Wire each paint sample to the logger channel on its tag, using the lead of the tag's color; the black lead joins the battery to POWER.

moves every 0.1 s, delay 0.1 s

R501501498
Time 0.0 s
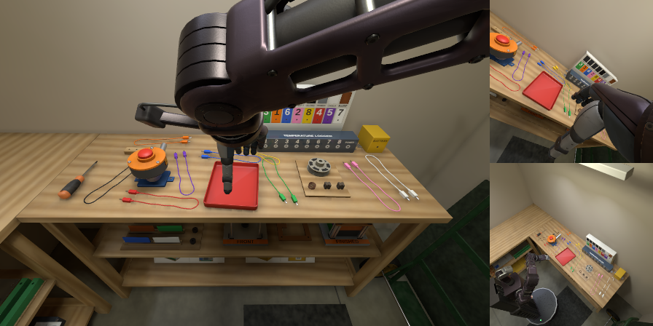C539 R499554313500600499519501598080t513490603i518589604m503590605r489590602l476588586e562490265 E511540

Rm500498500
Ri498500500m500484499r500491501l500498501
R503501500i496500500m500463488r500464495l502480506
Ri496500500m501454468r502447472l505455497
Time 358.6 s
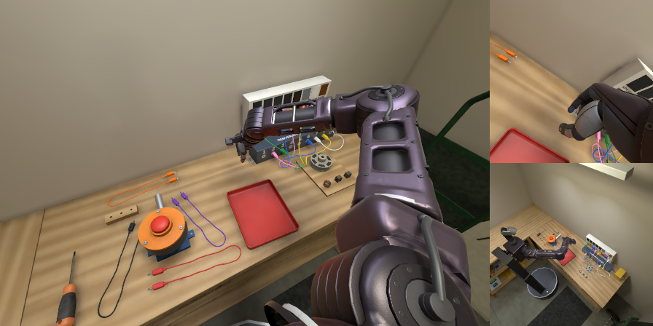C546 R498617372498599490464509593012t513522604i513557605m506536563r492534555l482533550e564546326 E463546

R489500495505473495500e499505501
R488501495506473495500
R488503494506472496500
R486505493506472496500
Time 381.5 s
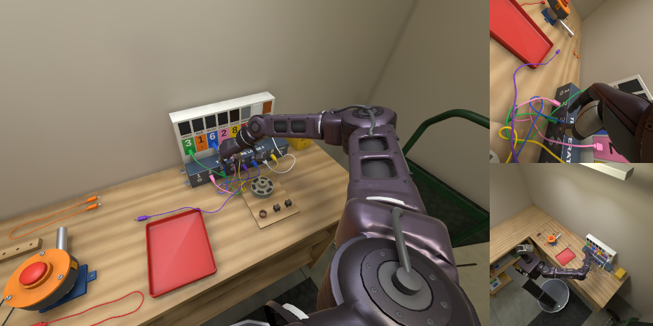C545 R488623372499597523400500495011t512522604i512557605m506536562r492534556l482532550e566558331 E463546

R461501483485523502500
R461501483485523503500
R461501482486523504500
R462501481486523505500
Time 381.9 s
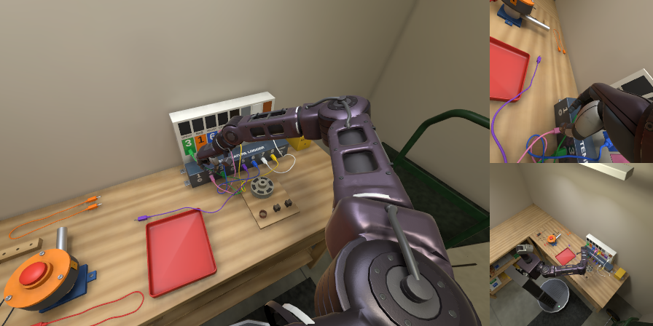C545 R472623363501600502404500527011t512522604i512557605m506536562r492534556l482532550e556555335 E463546

R462501481486523507500e463496506
R462501481487523508500e465502504
R462501481488522508500e467508502
R464501481488522509500e467513501
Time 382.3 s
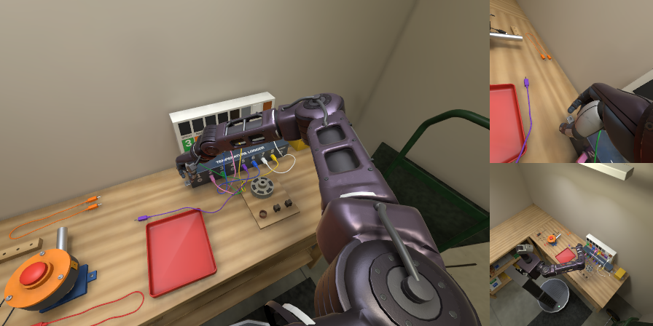C545 R455623354490598486417500556011t512522604i512557605m506536562r492534556l482532550e545555337 E463546

R464503481489523510500
R465506481490523511500
R467515482491523512500
R471526484492522512500
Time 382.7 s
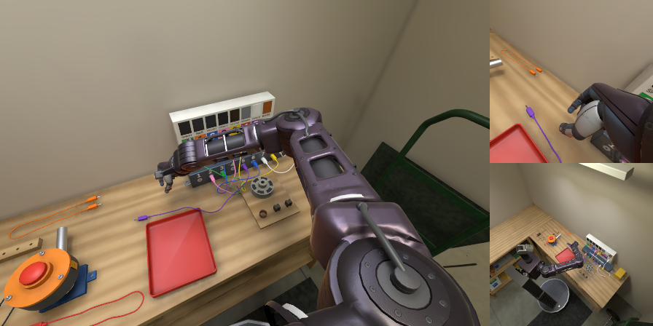C545 R439624345470593477439500579011t512522604i512557605m506536562r492534556l482532550e536563336 E463546

R476537486493521512500
R481544488494520512500
R487540491496516510500e474543478
R492531494498512507500e477531480
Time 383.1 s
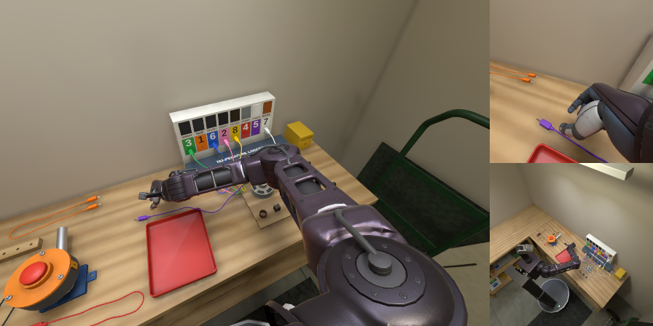C545 R429639340450584480464501593011t512522604i512557605m506536562r492534556l482532550e529582331 E463546

R496519497499507504500e481518486
R499509499500503502500e485509492
hold
R502501500
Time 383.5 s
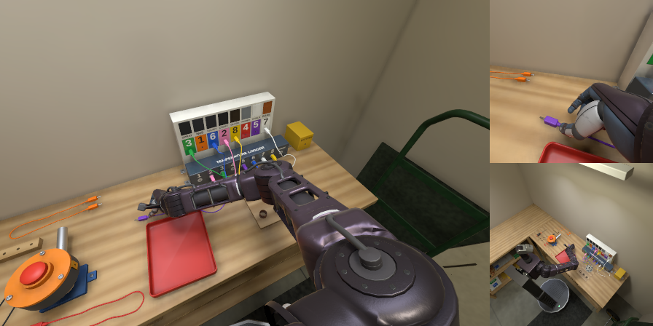C545 R426645339444581484472500596011t512522604i512557605m506536562r492534556l482532550e526590326 E463546

hold
hold
R496507498
R491513495
R489515494
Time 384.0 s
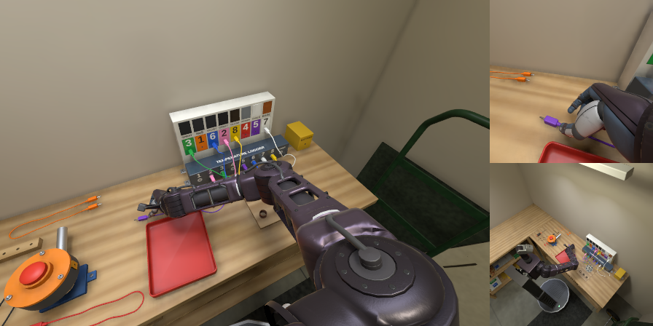C545 R425646338444581484472500596011t512522604i512557605m506536562r492534556l482532550e525591325 E463546

R490513496500499501500
R492511497
R495510498
R497506498
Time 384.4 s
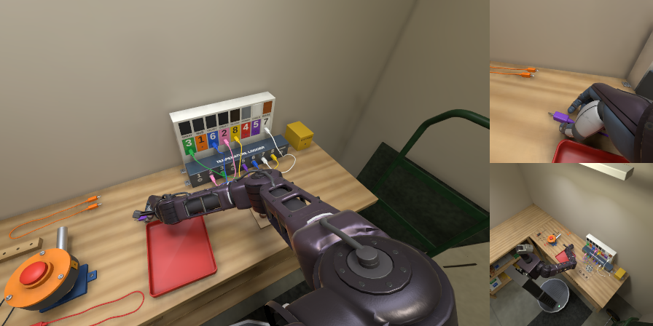C545 R421651337444581483471500596011t512522604i512557605m506536562r492534556l482532550e520594322 E463546

R500503500
hold
hold
Rt500505500i501495500
hold
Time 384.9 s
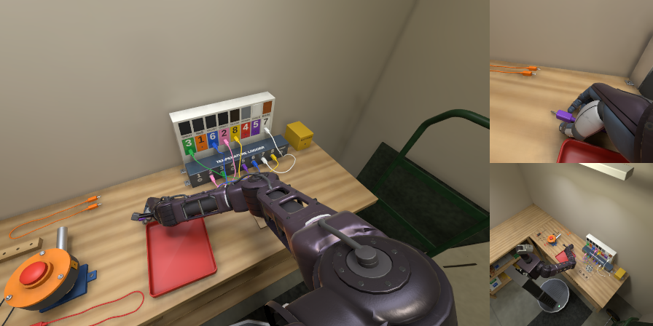C545 R420653336444581483471500596011t513523604i513557605m506536562r492534556l482532550e518595321 E463546

Ri500494500
Rt499505500i500495500
Ri500494500
Rt499501499i500497499
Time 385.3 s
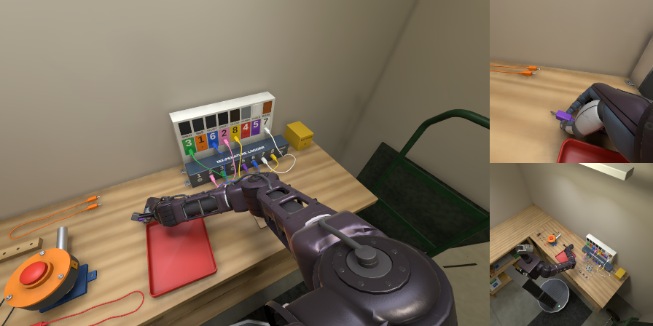C545 R420653336444581483471500596004t513527605i513551606m506536562r492534556l482532550e518595321 E463546

Rt500506498i501493498m500500499r500500499
Rt500510497i502489496m500500497r500500497l501500498
Rt500507498i501494498
Rt500506498i501496498m500500497l501500498
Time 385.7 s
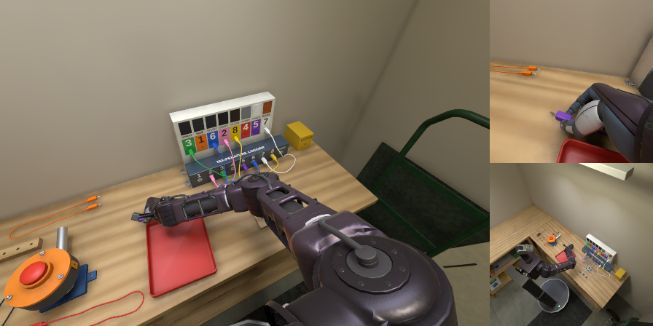C545 R420653336444581483471500596002t513527605i513549606m506537561r492534555l482532549e518595321 E463546

Rm500500497r500500498l500500498
Rr500500498
R501501500t500505499m500500498l500501499
R501499500t500507498i501493498r500501498l500501499
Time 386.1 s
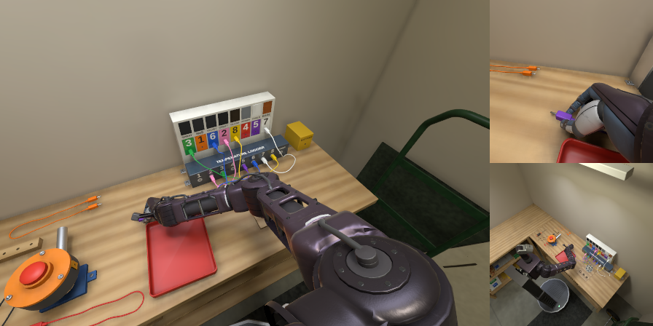C545 R420653336444581483471500596002t514528604i514550605m506537557r492534552l482533546e518595321 E463546

R503487501500501500500t500508498i501492498m500500498l500501499
R508474503499503500500m500500498r500501498l500501498e498486509
R521466507497506500500i501491497m500500498r500501498e508482514
R533465511496510499500t501509497i501490496m500501498e518482514
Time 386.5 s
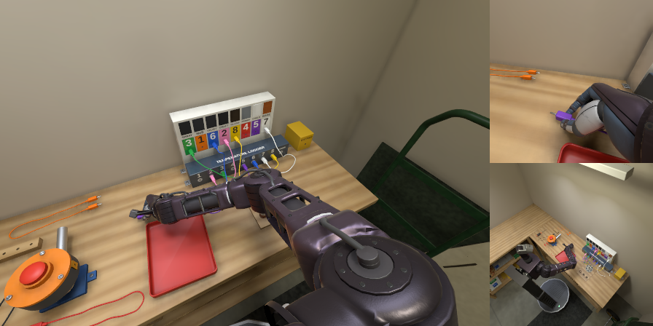C545 R421647337443581484473500596002t513528604i513550606m506537555r492535550l482534545e521592323 E463546

R541466515495512499500t501511497i502489496r500501498l500501499e522483513
R544469516495513499500t501513495i502487495e523484511
R546472517494515500500t502515495i503486495m500500499e524485509
R547476519494516500500t502517494i503484494e523486506
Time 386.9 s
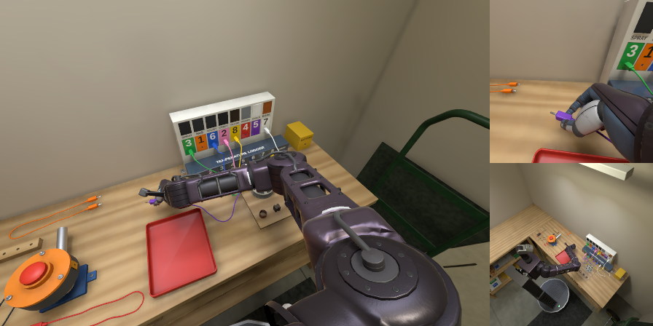C545 R436633342442581488489507599002t513528604i513549605m506538553r492536548l482535543e534585330 E463546

R549481521494517500500t502518493i503482492e524487504
R551487523493518500500e523489502
R551492524492519501500t503518493e523491500
R551495524492519502500e522491498
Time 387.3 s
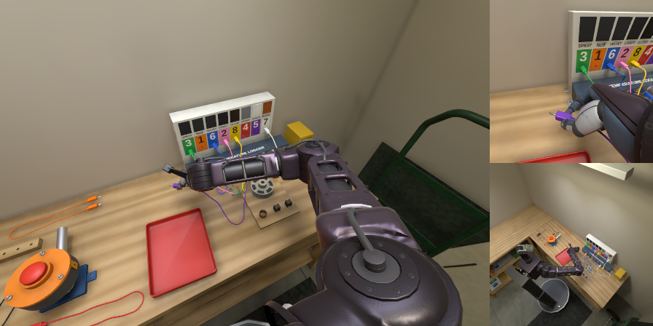C545 R455624350440580496513515598001t513529604i515549605m506538553r492536547l482535543e550578331 E463546

R551496524493519502500t503515495i501485494l500500499e522490497
R552495525493520502500t502509497i500490496e521488497
R551496524493520503500t502508498i500492498
R550496524494519503500
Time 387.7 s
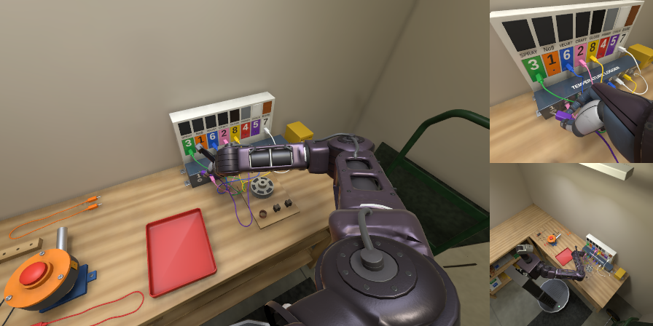C545 R476621360438578504539526588002t514528604i513549605m506538553r492536547l481535543e564573329 E463546

R550496525494519504500i501492497
R550496526494519504500
R547497530495519504500
R543498535495518504500
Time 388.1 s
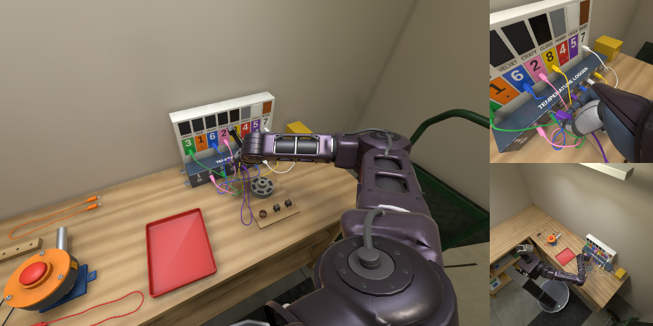C545 R497619371436575515560536572002t515528605i513549605m506538553r492536547l481535542e576568324 E463546

R537500540495516504500
R533501545496515504500
R529502548497515504500t500509497i502491497e487500508
R526503549497514504500t500511496i502489496e482500511
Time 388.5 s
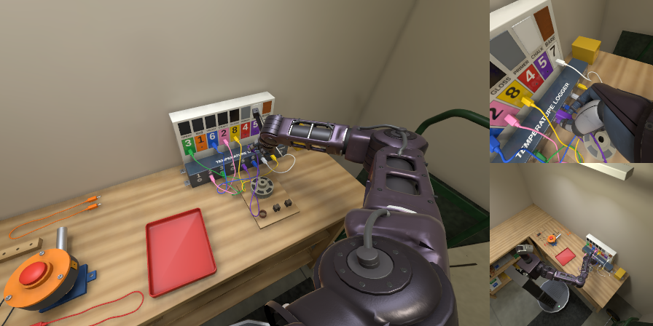C545 R512617387436573526572544553002t515528605i513549605m506538553r492536547l481535542e578566323 E463546

R519506545498511504500t500513495i502487495e478505512
R512511539499508502500t500514495i502485494e475508511
R503515529499504501500t501516494i503483493
R497515519t501518493i503481492
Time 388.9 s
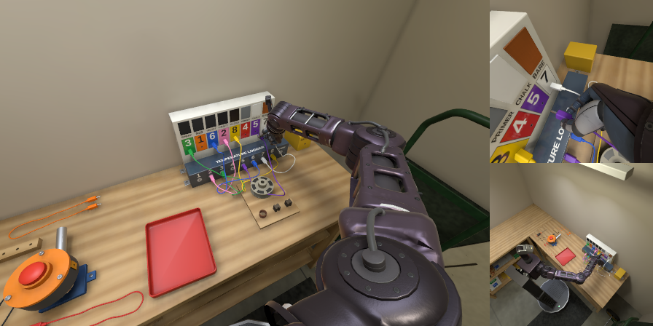C545 R521619405438570534577550539002t514529604i513549605m506538553r492536547l481535542e570568327 E463546

R496511510
Rt501515495i501484494
Rt504509498i495490496
R501502502t507506498i494492496
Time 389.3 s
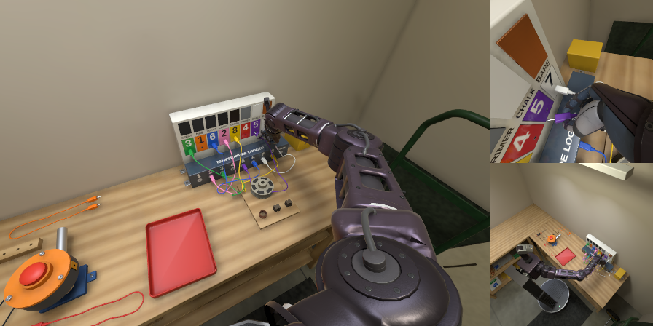C545 R520623410438570535578550538000t510530604i521547605m506538553r492536547l481535542e564571329 E463546

Ri497492497
R501502503500500500500t504509497i499493497
R501502502
hold
